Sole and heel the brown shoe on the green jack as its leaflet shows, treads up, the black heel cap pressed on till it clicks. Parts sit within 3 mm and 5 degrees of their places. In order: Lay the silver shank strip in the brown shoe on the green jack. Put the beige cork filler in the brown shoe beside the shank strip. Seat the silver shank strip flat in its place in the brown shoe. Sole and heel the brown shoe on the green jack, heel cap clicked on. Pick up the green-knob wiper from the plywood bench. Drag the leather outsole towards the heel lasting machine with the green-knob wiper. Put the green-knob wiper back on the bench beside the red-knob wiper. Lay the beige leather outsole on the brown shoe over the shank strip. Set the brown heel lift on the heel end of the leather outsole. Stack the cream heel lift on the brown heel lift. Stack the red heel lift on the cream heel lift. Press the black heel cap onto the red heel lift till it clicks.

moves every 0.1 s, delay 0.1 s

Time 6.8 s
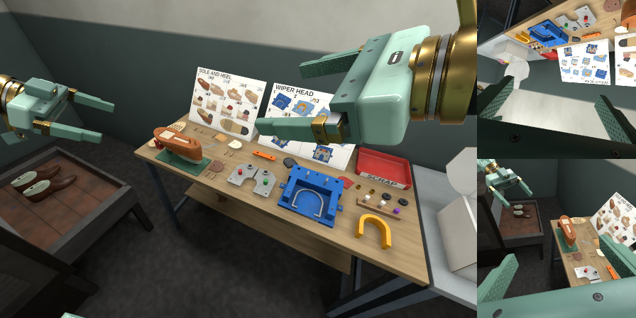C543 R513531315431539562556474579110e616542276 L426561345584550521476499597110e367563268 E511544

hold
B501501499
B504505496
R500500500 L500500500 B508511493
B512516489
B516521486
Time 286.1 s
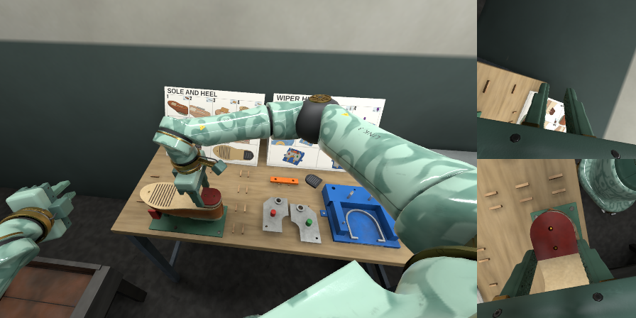C546 R473621332512599499489501401056e538558335 L388605327471540587487409538022e394603211 E476546

R500500499
hold
R500500500
hold
R501501500
R500502500
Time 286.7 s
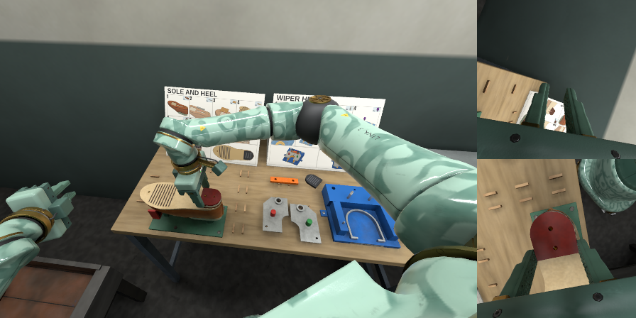C546 R473621332512599499488501401056e538558335 L388605327471540587487408538022e394603211 E476546

hold
R500501499
hold
hold
R501501500500500500512
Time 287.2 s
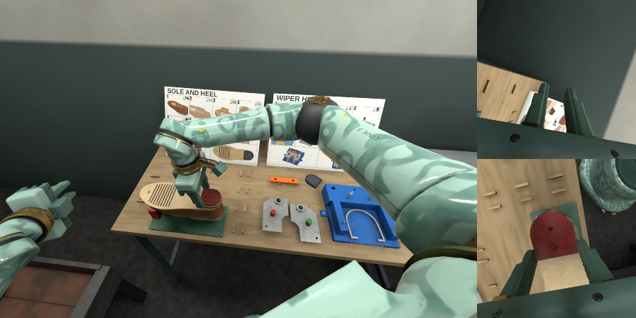C546 R472622332512599500488501401056e538558335 L388605327471540587487408538022e394603211 E476546

hold
hold
hold
R500499499
R500497499
R501494500
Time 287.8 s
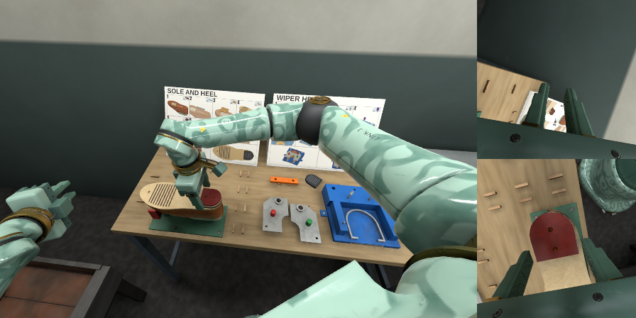C546 R473622332512599500488501401068e538559335 L388605327471540587487408538022e394603211 E476546

R504490504500501500500
R510488508500502499500
R519488514500504499500
R527491521499506498500
R535496527499507497500
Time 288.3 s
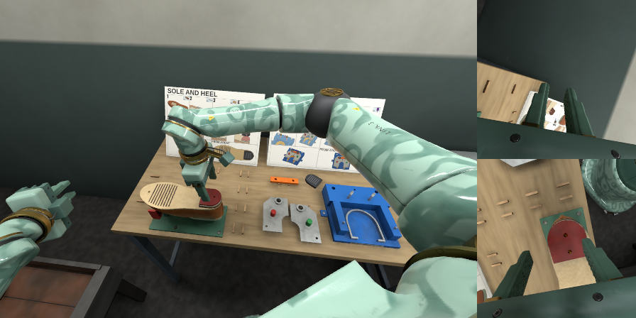C546 R479617337513599499484501401068e543555336 L388605327471540587487408538022e394603211 E476546

R541501529499508497500
R544504529499509497500
R545505528499509497500
R545507526499509497500
R545509523499509497500
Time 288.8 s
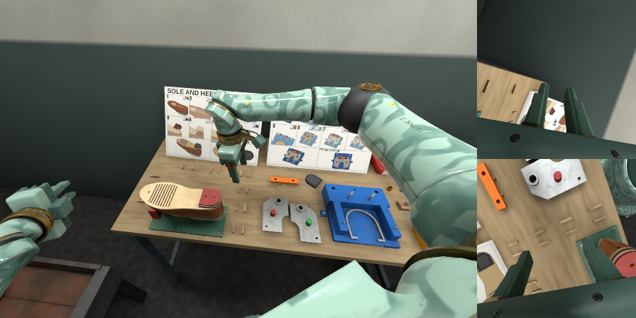C546 R502618353518598494468500405068e560553337 L388605327471540587487408538022e394603211 E476546

R547510522499509497500
R546511520499508497500
R547512519499509497500
R548513518499509497500
R547515515499508497500
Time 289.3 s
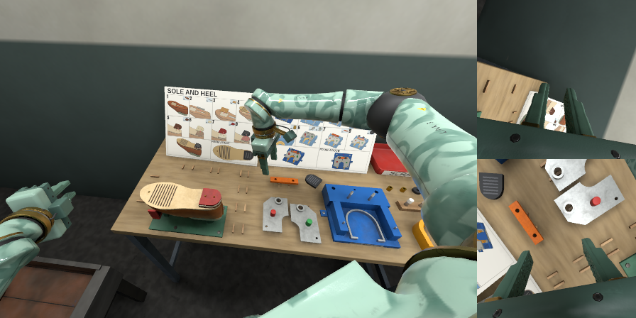C546 R527624365521597488452500412068e574554334 L388605327471540587487408538022e394603211 E476546

R548516514499508497500
R548517512499508497500
R547518510499508498500
R547519509499508498500
R547519508499508498500
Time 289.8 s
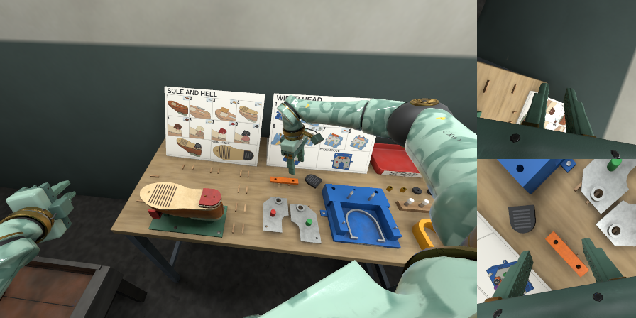C546 R551633372523596482440500420068e584557330 L388605327471540587487408538022e394603211 E476546

R542518506499507498500
R535515504499506498500
R523510502500504498500
R514506501500502499500
R507502501
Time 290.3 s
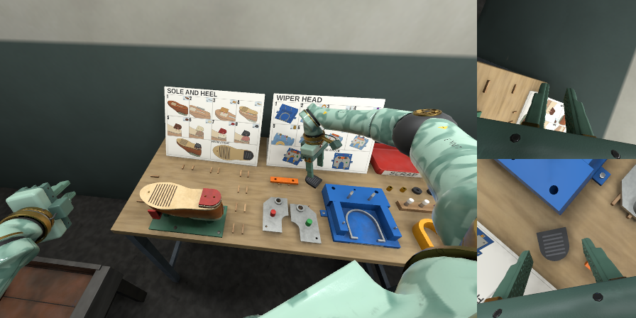C546 R572643375524594477431500428068e588561328 L388605327471540587487409538022e394603211 E476546

R502500500
hold
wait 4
R499500500
hold
hold
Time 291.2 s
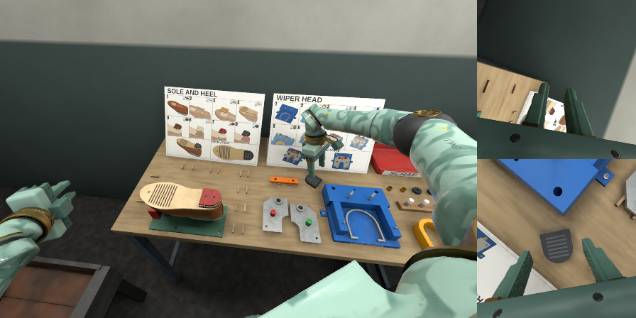C546 R573643375524594477430500428068e588562327 L388605327471540587487408538022e394603211 E476546

hold
R500503500
R501508500
R501515500500501500500
R502520500
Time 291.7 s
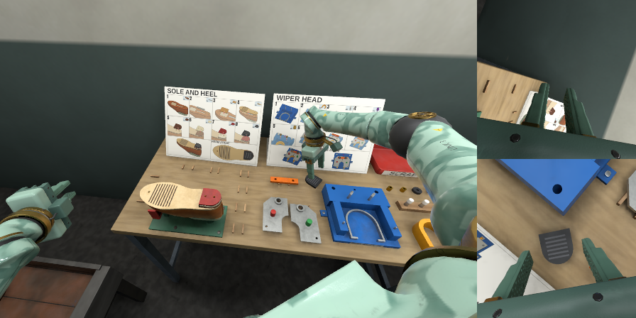C546 R573646375524594477430500428068e587563328 L388605327471540587487408538022e394603211 E476546

R502521499
R503520499
R503516499501500500500
R502511498
R501506499
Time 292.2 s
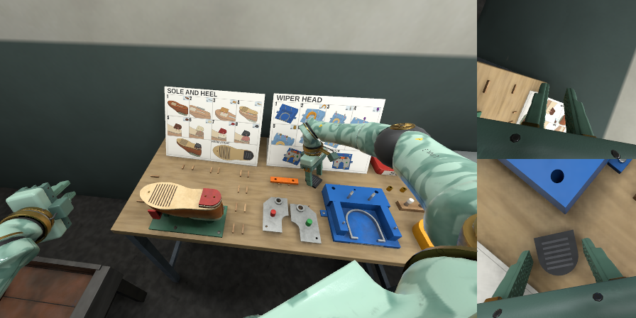C546 R575656375523594477430500429068e582569327 L388605327471540587487409538022e394603211 E476546

R501503499
hold
hold
R500500500
hold
R500500499500500500460
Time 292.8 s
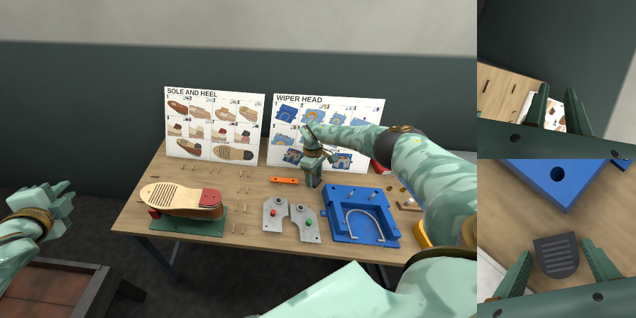C546 R575658375523594477430500429068e582570327 L388605327471540587487408538022e394603211 E476546

R500499499500500500460
R500499500500500500460
R500500500500500500490
R500499500500500500490
R500497500500500500490
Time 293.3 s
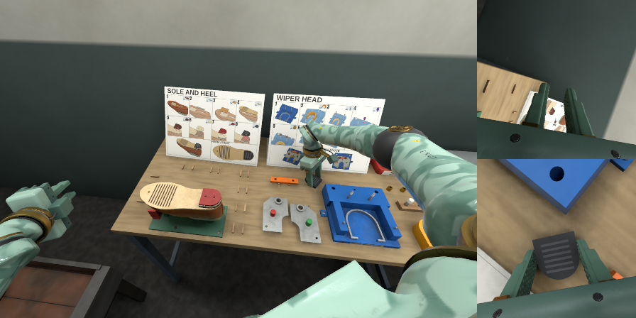C546 R575658375523594477430500429054e582570327 L388605327471540587487408538022e394603211 E476546

R500494499
R498489499500497500500
R494484500500493500500
R489481499500487500500e506484504
R484480498499481500500
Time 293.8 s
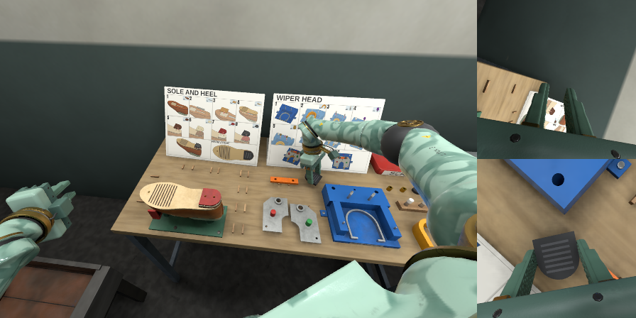C546 R573652375525594479435500424054e585567327 L388605327471540587487408538022e394603211 E476546

R480481499499476500500
R477483499499472500500
R476484498499471500500
R476485497500472500500
R476486497500471501500
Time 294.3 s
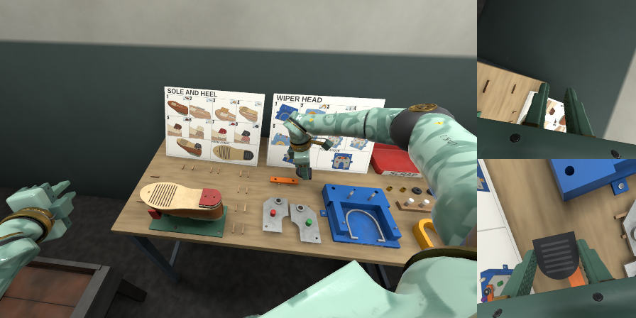C546 R561643374533594493480500402054e586559329 L388605327470540587487408538022e394603211 E476546

R477486496499471501500
R476486496499471500500
R475487496500471500500
R475487495500471500500
R476487494499471500500
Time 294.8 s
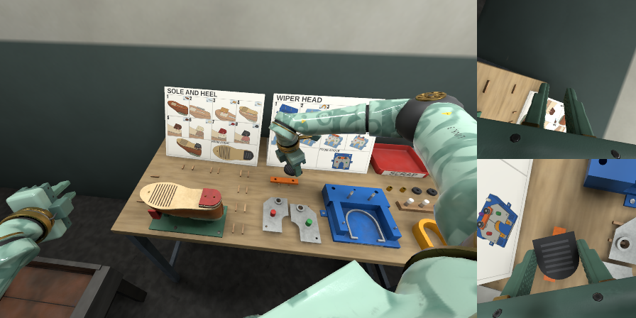C546 R547635372531594512536500407054e587554330 L388605327470540587487408538022e394604211 E476546

R476488494499471500500
R476489493500471500500
R476489492500470501500
R476489491500470501500
R476489491500471500500e497491502
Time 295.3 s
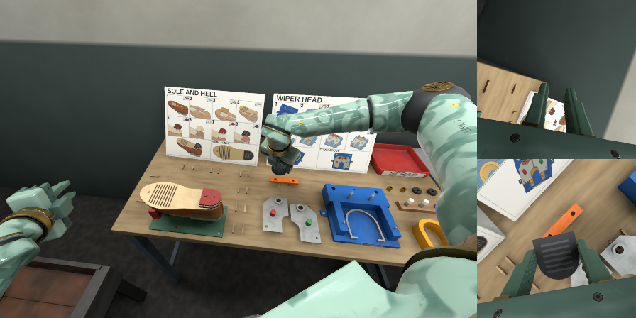C546 R534629368520594527581499442054e586550330 L388605327471540587487408538022e394603211 E476546

R476490490499471500500e497490502
R476490489499471500500
R477491488500471501500
R477491488500471501500
R477491488500471501500
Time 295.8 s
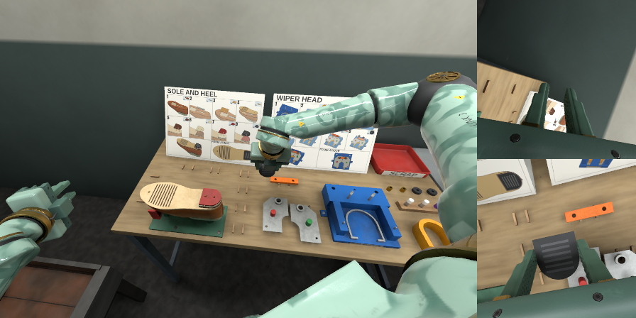C546 R521624362503594534600499495054e586546331 L388605327471540587487408538022e394603211 E476546

R477492486499471500500
R477492485499471500500
R477492484500471501500
R478493484500471501500e498494501
R479494483500471501500e495492502
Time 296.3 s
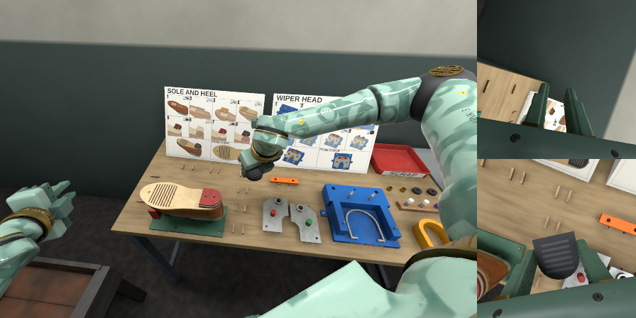C546 R508619354485594530587499549054e585544331 L388605327471540587487408538022e394604211 E476546

R479494482500471501500e495494502
R480494481499470500500
R480494481499470500500
R481495481500471501500
R482496481500473501500
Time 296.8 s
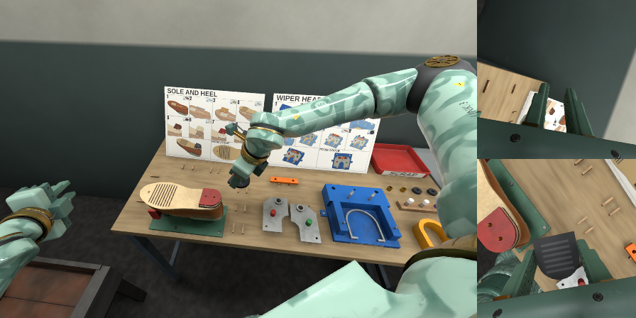C546 R498616345472594518552499586054e582540333 L388605327470540587487408538022e394603211 E476546

R485498483500476500500
R488501486499481500500
R493502491499488501500
R496502495500494501500
R499501497500498500500
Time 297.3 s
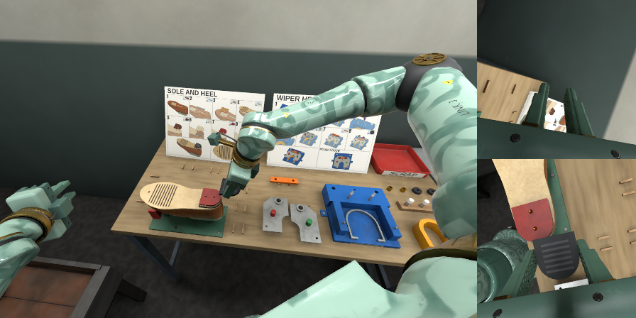C546 R490616336466594505513499599054e577540334 L388605327471540587487409538022e394603211 E476546

hold
hold
hold
R496500499
R491500497
R484500495
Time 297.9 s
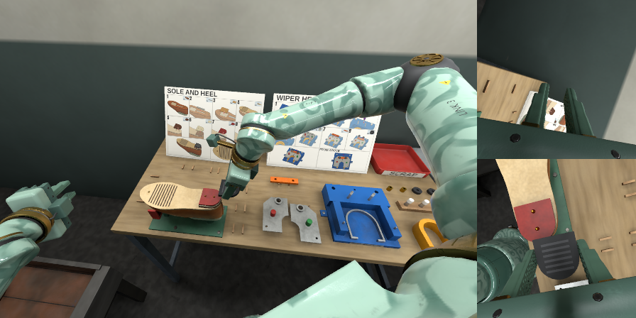C546 R489617336466594505512499599054e576540335 L388605327471540587487408538022e394603211 E476546

R478500493500499500500e478500505
R476500493e476499505
R478501494500500501500e478501504
R485503495
R492503497
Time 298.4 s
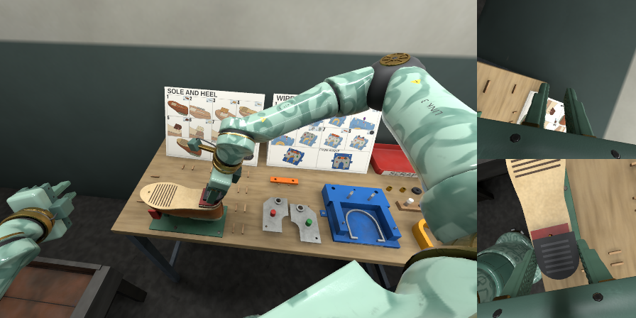C546 R478617333466594504512500599054e565541337 L388605327471540587487409538022e394604211 E476546

R497504498
R500505499
R500505500
R500505500
R501506500
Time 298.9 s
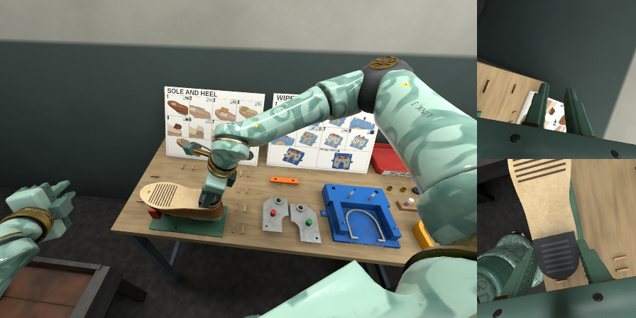C546 R476619332466594504512500599054e562542337 L388605327470540587487408538022e394603211 E476546

R501508500
R500508500
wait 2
R500506500
R500504500
R500502500
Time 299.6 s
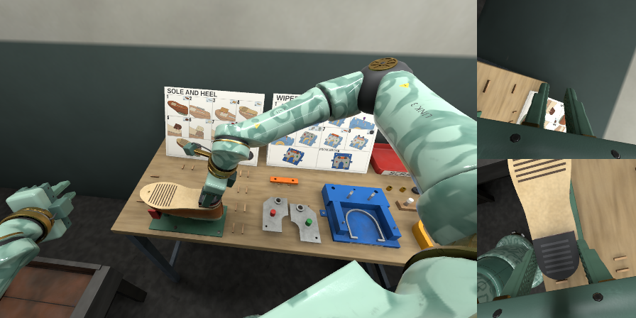C545 R476620332465594505512499599054e562543338 L388605327470540587487408538022e394604211 E476546

R500500500
R500498500
hold
hold
R500498500
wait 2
R500498500500500500512
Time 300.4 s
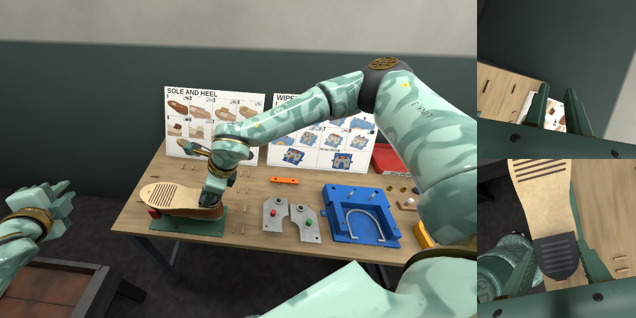C546 R476619332466594504511500599054e562542337 L388605327471540587487408538022e394603211 E476546

hold
hold
R501500499
R501499499
R501497500
R500493500
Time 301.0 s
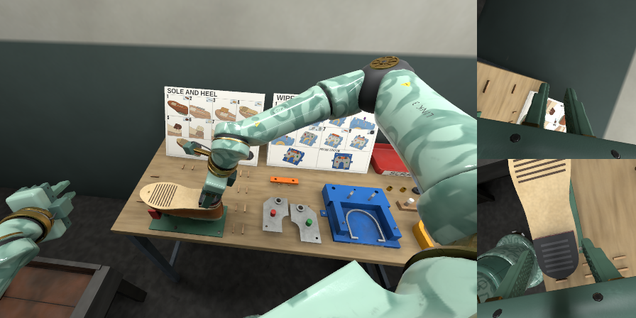C546 R476619332466594504512500599066e562542337 L388605327471540587487408538022e394603211 E476546

R500489499
R503484500
R507480501
R513477503
R519477505
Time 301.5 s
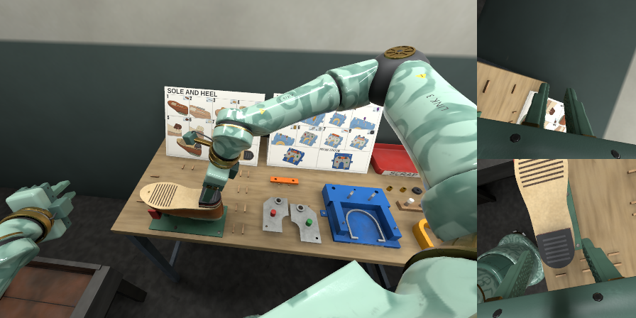C546 R478610332466594504511500599066e565538337 L388605327471540587487408538022e394603211 E476546

R526480508
R532484509
R538487510e539491486
R540491511
R538494510
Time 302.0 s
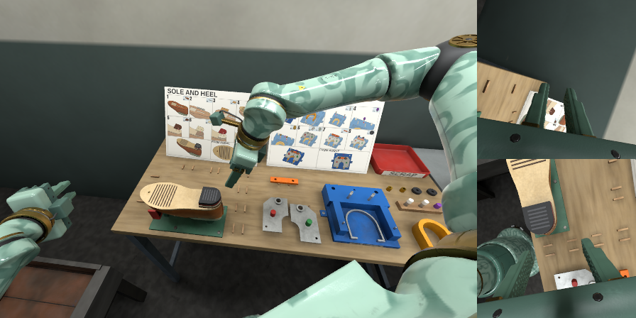C546 R495602338465594505512499599066e582533332 L388605327471540587487408538022e394604211 E476546

R533496509
R525497507
R516498505
R509498503
R504499501
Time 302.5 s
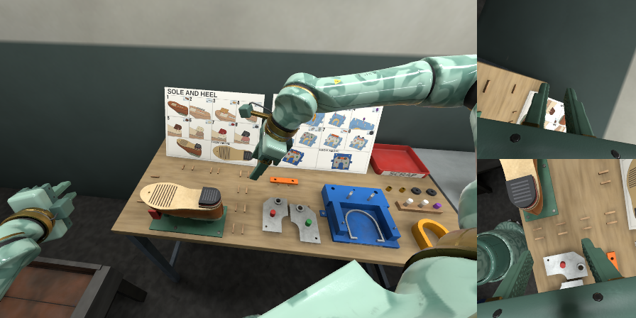C546 R509600342466594504511500599066e597534324 L388606327471540587487408538022e394604211 E476546

hold
hold
hold
hold
hold
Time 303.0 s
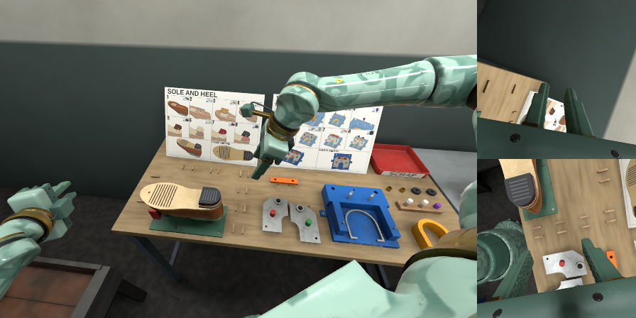C546 R509600342466594504512500599066e598534324 L388606327471540587487408538022e394604211 E476546

hold
hold
hold
hold
hold
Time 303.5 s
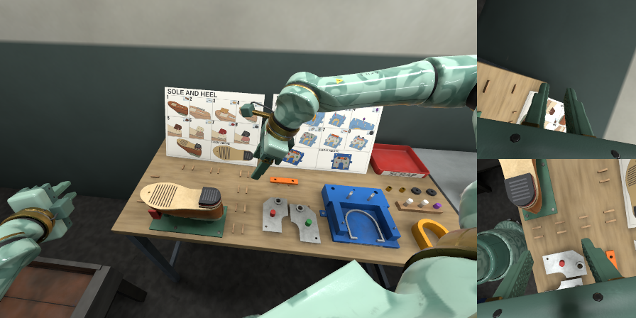C546 R509600342466594504512500599066e598534324 L388606327471540587487408538022e394604211 E476546

done
